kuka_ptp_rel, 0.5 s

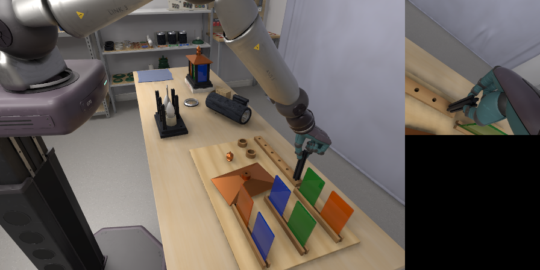R joints 10 75 16 66 -17 5 -7, 732 31 131, 0 0 -100, 97 22 0, 4, tips 15 32 124, 16 58 126, 6 44 66, -9 40 59, -21 39 53. Torso joints 842. Base. Camera 367 -487 578, 7 82 -56, 100 -8 1

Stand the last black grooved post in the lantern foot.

PTP_REL {A1 1.28, A2 -8.37, A3 5.62, A4 7.21, A5 -1.99, A6 3.51, A7 -3.95}
GRIP(0.0)
SET_middle({middle_x 0.1, middle_y 1.2, middle_z -3.2})
SET_ring({ring_x -0.6, ring_y 1.9, ring_z -2.6})
SET_little({little_x -0.4, little_y 1.1, little_z -0.9})
